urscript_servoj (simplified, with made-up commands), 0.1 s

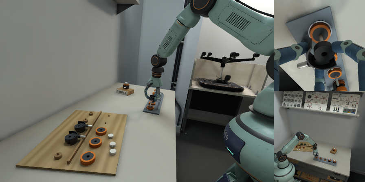R joints 35 45 96 -2 28 16, 440 -337 97, 5 -12 -99, 66 -74 12, 44, tips 0 -29 146, 26 15 146, -26 16 146. Torso joints 307. Base. Camera 341 527 391, 23 -93 -29, -96 -26 9
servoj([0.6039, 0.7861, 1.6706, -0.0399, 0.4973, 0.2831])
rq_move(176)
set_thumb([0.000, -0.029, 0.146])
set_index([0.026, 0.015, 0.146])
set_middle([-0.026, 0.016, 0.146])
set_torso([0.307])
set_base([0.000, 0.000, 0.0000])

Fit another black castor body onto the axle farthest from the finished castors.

servoj([0.6038, 0.8061, 1.6627, -0.0364, 0.4887, 0.2670])
rq_move(203)
set_thumb([0.000, -0.011, 0.138])
set_index([0.002, 0.002, 0.134])
set_middle([-0.002, 0.003, 0.135])
set_base([0.000, 0.000, -0.0001])
